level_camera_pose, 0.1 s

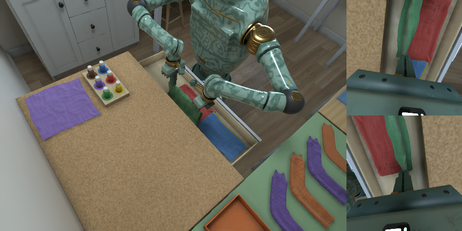R 93 839 713, 11 98 -14, -79 0 -62, 2. L 212 837 564, -12 98 13, 79 1 61, 2. Base. Camera 1636, 9 85 52, 99 -11 0
R523710428511598486421500438002 L553709391488598513579501561002 B500500500

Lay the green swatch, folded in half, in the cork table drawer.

R529713433513598487421502439004 L559713396489598514579500561004
